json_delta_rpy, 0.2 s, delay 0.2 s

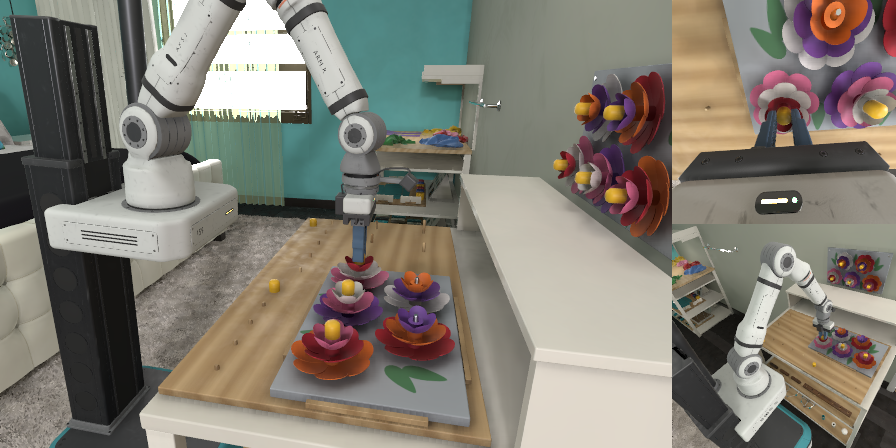R 572 -101 849, 0 0 -100, -3 -100 0, 19. Base. Camera 647 -823 1148, -16 94 -32, 99 17 1

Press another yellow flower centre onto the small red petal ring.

{"arm": {"grip": 0.31}}
